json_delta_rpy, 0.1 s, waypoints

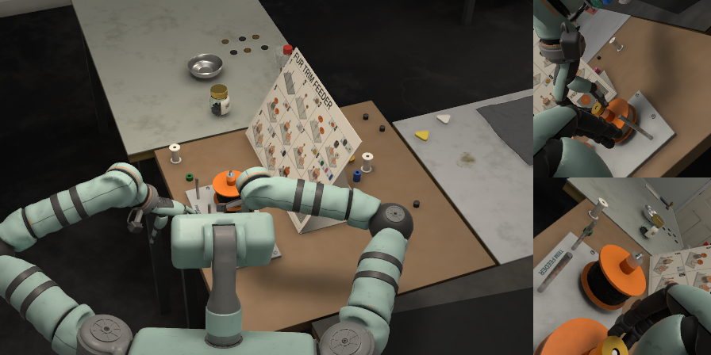R 609 -15 90, 0 1 -100, 99 12 0, 22, tips 14 21 104, 19 56 106, 4 56 105. L 501 141 132, 0 0 -100, -45 89 0, 81, tips 13 11 103, 18 -89 104, 4 -89 106. Base. Camera -699 -111 1428, 73 3 -68, 4 -100 0

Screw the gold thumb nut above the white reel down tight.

{"right": {"position": {"x": -1.0, "y": -0.5, "z": -0.2}, "rotation": {"roll": -0.1, "pitch": 0.1, "yaw": 0.1}, "grip": 0.38, "thumb": {"thumb_x": -0.2, "thumb_y": -4.8, "thumb_z": 0.1}, "index": {"index_x": -1.0, "index_y": 5.7, "index_z": 0.2}, "middle": {"middle_x": 0.0, "middle_y": 5.6, "middle_z": 0.1}}, "left": {"position": {"x": -0.4, "y": -0.4, "z": 0.3}, "rotation": {"roll": 0.2, "pitch": -0.3, "yaw": 0.4}, "thumb": {"thumb_x": 0.1, "thumb_y": -0.1, "thumb_z": 0.0}, "index": {"index_x": -0.1, "index_y": 0.8, "index_z": 0.0}, "middle": {"middle_x": 0.1, "middle_y": -0.2, "middle_z": 0.0}}, "base": {"forward": 0.2, "left": -0.1, "turn_left": 0.0}}
